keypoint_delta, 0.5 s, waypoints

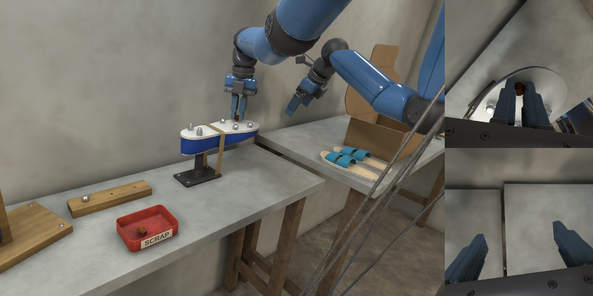R 288 238 966, -20 88 44, 68 -20 71, 94. L 75 262 873, 0 100 0, 96 0 -28, 15. Camera 431, 4 40 92, 99 -10 0

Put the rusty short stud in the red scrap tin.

R500500500 L497466457474501514502499503
